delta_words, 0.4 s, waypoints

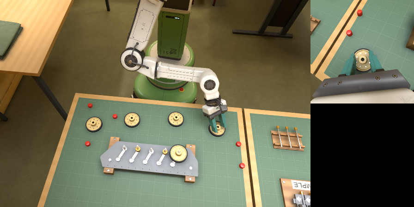R 299 916 425, 31 78 -54, -86 0 -50, 39. Base. Camera 949, 1 86 51, 100 -1 0

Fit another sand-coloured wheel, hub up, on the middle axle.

R right 0 close 39 B500500500
